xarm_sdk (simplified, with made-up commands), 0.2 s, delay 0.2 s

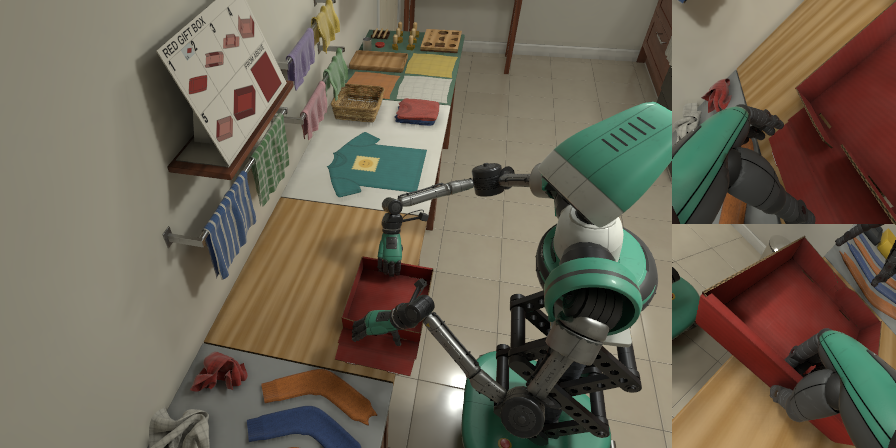R 530 -105 23, 0 -8 -100, -14 99 -8, 3, tips 18 41 123, 21 59 125, 5 58 124, -12 55 121, -27 59 108. L 525 206 80, 4 0 -100, -99 9 -4, 96, tips 15 12 123, 21 -105 124, 4 -106 125, -12 -107 122, -28 -103 103. Base. Camera 359 1027 1303, 23 -70 -68, -96 -26 -6
right.set_servo_cartesian([529.7, -104.8, 22.6, -175.7, -0.7, -171.7])
right.set_gripper_position(24)
right.move_thumb(17.6, 40.8, 123.0)
right.move_index(20.8, 59.4, 125.4)
right.move_middle(4.6, 57.6, 124.3)
right.move_ring(-12.1, 54.9, 120.6)
right.move_little(-27.0, 59.0, 108.5)
left.set_servo_cartesian([525.3, 205.8, 80.1, -177.4, 0.2, -95.4])
left.set_gripper_position(850)
left.move_thumb(14.8, 11.6, 123.2)
left.move_index(21.3, -105.4, 124.0)
left.move_middle(4.0, -106.2, 125.4)
left.move_ring(-12.4, -106.9, 121.8)
left.move_little(-27.6, -103.1, 102.9)
base.move(0.0, 0.0, 0.0)

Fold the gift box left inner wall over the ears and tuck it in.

right.set_servo_cartesian([529.5, -104.8, 22.7, -175.6, -0.8, -171.6])
right.set_gripper_position(1)
right.move_thumb(15.5, 74.9, 103.0)
right.move_index(19.7, 33.3, 113.0)
right.move_middle(4.4, 49.6, 121.1)
right.move_ring(-11.3, 50.9, 118.5)
right.move_little(-26.3, 58.5, 108.3)
left.set_servo_cartesian([515.9, 215.5, 93.5, -174.5, -0.1, -103.4])
left.move_thumb(14.9, 11.9, 122.8)
left.move_index(21.3, -105.5, 123.9)
left.move_middle(4.0, -106.4, 125.4)
left.move_ring(-12.3, -106.4, 121.9)
left.move_little(-27.7, -103.9, 102.8)
